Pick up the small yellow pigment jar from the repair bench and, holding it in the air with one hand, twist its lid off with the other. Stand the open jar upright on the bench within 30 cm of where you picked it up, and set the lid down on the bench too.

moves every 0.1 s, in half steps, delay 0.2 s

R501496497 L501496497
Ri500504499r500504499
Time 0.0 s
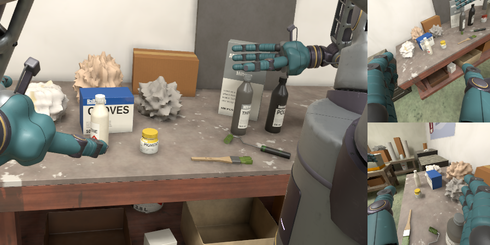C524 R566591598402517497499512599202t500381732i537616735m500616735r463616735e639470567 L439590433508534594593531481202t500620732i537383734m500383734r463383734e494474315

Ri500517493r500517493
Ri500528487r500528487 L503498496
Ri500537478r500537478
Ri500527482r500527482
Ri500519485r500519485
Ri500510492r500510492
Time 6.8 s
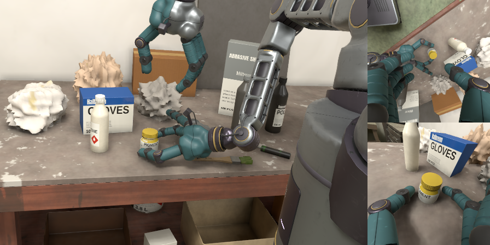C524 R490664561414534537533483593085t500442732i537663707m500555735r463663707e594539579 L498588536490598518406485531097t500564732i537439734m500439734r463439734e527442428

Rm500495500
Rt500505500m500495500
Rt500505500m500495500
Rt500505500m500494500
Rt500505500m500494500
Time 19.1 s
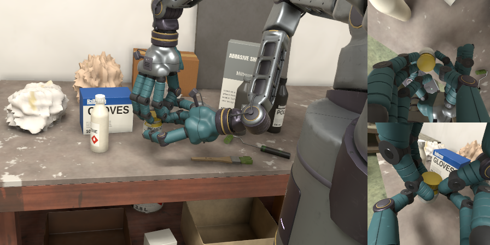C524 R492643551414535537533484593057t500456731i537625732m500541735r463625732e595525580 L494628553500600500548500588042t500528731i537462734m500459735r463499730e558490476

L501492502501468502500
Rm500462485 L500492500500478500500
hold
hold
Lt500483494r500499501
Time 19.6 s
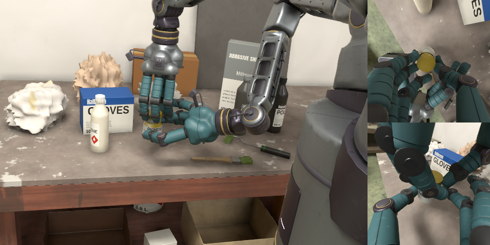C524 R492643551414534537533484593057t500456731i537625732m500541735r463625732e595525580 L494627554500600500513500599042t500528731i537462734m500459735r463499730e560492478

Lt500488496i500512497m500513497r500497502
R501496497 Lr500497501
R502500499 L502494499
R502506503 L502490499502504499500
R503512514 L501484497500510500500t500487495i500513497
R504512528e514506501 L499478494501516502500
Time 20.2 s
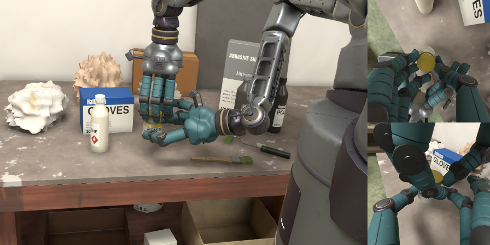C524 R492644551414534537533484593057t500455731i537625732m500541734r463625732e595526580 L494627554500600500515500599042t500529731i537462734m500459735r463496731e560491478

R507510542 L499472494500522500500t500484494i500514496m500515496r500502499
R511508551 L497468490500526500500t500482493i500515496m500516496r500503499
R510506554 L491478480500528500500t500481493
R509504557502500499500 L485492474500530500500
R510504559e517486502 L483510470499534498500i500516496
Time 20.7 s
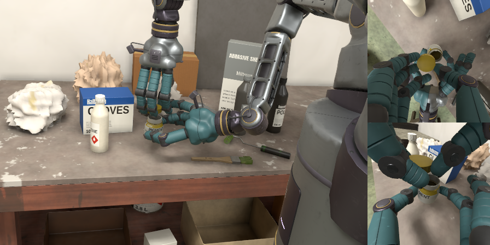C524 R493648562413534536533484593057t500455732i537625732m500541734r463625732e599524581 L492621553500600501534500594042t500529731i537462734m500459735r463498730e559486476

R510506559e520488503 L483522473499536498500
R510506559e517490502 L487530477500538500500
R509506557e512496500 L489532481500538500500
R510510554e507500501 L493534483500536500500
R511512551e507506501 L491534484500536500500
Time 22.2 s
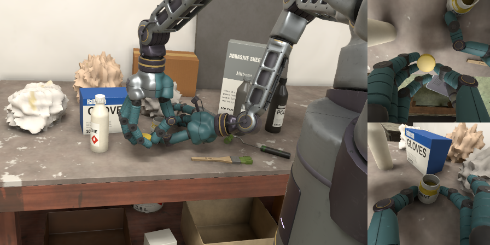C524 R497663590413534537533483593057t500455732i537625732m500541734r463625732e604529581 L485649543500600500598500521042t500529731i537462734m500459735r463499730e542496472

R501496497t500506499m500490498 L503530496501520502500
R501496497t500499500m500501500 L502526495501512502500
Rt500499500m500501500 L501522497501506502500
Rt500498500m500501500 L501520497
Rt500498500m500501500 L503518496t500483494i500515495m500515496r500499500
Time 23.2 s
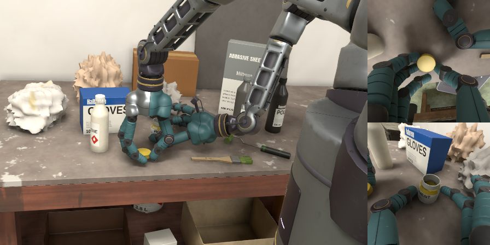C524 R497663590414534537533483593082t500444732i537643723m500554735r463643723e604529581 L485662542500600500600500504042t500529731i537462734m500459735r463497731e539505473

Ri500514489r500514489
Ri500510492r500510492
hold
Ri500501499r500501499
Ri500504496r500504496 L501498497
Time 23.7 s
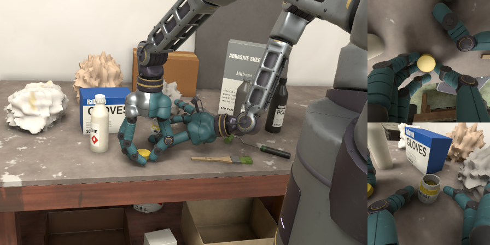C524 R497663590414534537533483593089t500440732i537662709m500558735r463661709e604529581 L485663542499600500600501504042t500529731i537462734m500459735r463496731e539505473

L501500497
Ri500504496r500504496 L503504496
Ri500504496r500504496 L503506498
L502506499
L501496497t500486495i500513496
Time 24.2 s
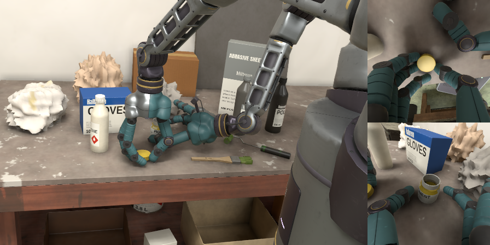C524 R497663590414534537533483593089t500440732i537661710m500558735r463661710e604529581 L485664542500600500600500504042t500529731i537462734m500459735r463496731e539506473

Lm500514497r500501500
hold
hold
hold
hold
Lt500491497i500509498m500509498
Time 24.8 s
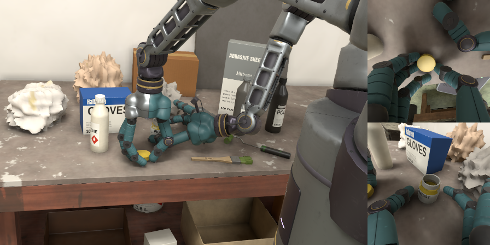C524 R497664590414534537533483593089t500440732i537661710m500558735r463661710e604529581 L485664542499600500600500504042t500529731i537462734m500459735r463497731e539506473

L501496497t500498499i500502499m500502499
Lt500501500i500499500m500499500r500499500
Lt500501500i500499500m500499500r500498500
Lt500502500i500498500m500498500r500497500
Lt500502500i500498500m500498500r500496500
Lt500508500i500493500m500493500r500488502
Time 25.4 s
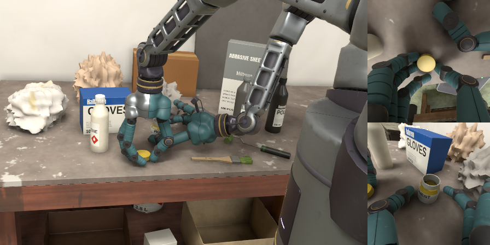C524 R497664590414534537533483593089t500440732i537661710m500558735r463661710e604529581 L484664542499600500600501504046t500531731i537460734m500457735r463496731e539506473

Lt500516500i500486500m500487500r500480502
Lt500521500i500487500m500488500r500470503
Lt500519500i500493500m500493500r500478502
Li500500501m500499500r500479502
Lt500500501i500503500m500501500
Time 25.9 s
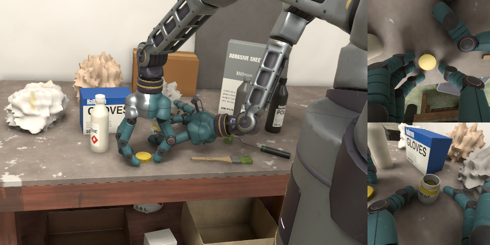C524 R497664590414534537533483593089t500440732i537661710m500558735r463661710e604529581 L485664542499600500600501504078t500551732i537447734m500444735r463467734e539506473

Lt500495500i500504500m500502500r500492500
L501496497t500494500i500504500
Lt500495500i500504500m500502500
Li500504500m500503500r500499500
Lm500503500
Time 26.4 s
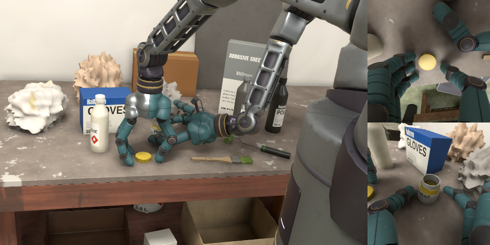C524 R497664590414534537533483593089t500440732i537661710m500558735r463661710e604529581 L484664542499600500600501504076t500550732i537451734m500446735r463455734e539506473

Lm500505500
Lm500505500
Lm500505500
Lt500495499i500503500m500502499r500502500
Lt500490498i500506499m500504499r500505499
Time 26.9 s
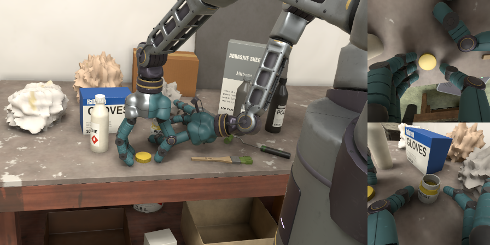C524 R497664590414534537533483593089t500440732i537661710m500558735r463661710e604529581 L484664542500600500600500504068t500548732i537454734m500452735r463455734e539506473

Lt500501500i500500501m500502500r500499500
Li500498500
L499496498
L499494498
hold
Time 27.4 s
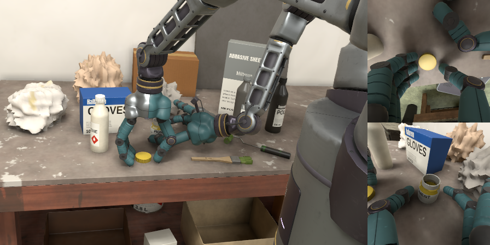C524 R497663590414534537533483593089t500440732i537661710m500558735r463661710e604529581 L484664542499600500600501504064t500547732i537455735m500454735r463455734e539506473

hold
hold
R510492494499500498500 L503484496503500501500
R521486488496502497500 L502472495505500502500
R537476484494502497500 L502450495506500503500
R547468478491502496500r500505495 L504436491507500505500
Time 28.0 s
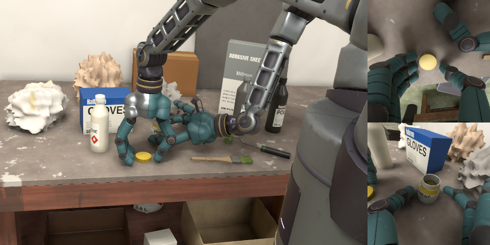C524 R498663589414535537533484593089t500440732i537661710m500558735r463661710e605527581 L484662542499600501600501504065t500548732i537454734m500454735r463454734e539503472

R553460477490502494500 L508424489510500506500
R553454475490502494500e530436499 L510424485511500508500
R547452478490502494500e526434497 L512428480510500506500
R542454481490502494500e522436494 L514436476507500505500
R531460485493502495500e515448494 L513450479506500503500
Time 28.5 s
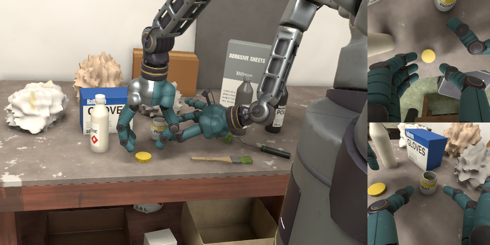C524 R510655584417543536536490593090t500440732i537661710m500558735r463661710e611512581 L485646540493599511600506504065t500548732i537454734m500454735r463454734e542480467

R522470490496500497500e516466496 L511466482504500503500
R510484494e511486499
Re500502500 L503492496
hold
R499496498500500500500
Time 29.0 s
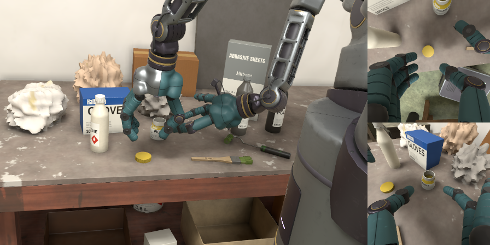C524 R517648581419547535536493593090t500440732i537661710m500558735r463661710e614503580 L487637537490598516599509505065t500548732i537454734m500454735r463454734e544470463

L501496497
hold
hold
hold
hold
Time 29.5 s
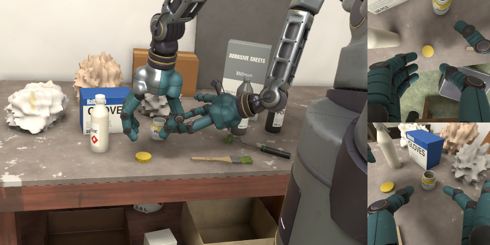C524 R516648581419547535536494593090t500440732i537661710m500558735r463661710e613503580 L487637537491598515600509504065t500548732i537454734m500454735r463454734e544470463

L499498498
hold
hold
hold
hold
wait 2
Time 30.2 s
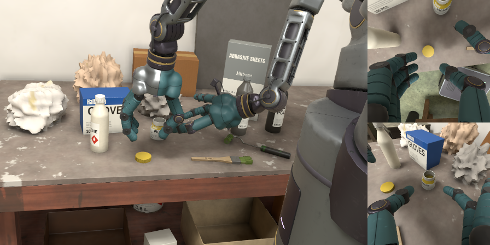C524 R516648581419547535536494593090t500440732i537661710m500558735r463661710e613503580 L487638537491598515600509504065t500548732i537454734m500454735r463454734e544471464

hold
hold
hold
hold
hold
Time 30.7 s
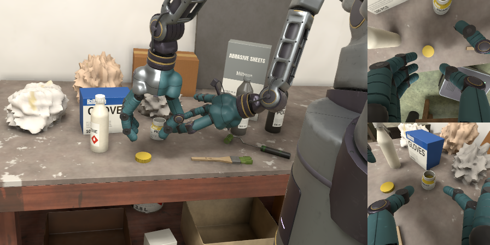C524 R516648581419547535536494593090t500440732i537661710m500558735r463661710e613503580 L487637537491598515600509504065t500548732i537454734m500454735r463454734e544471464

done
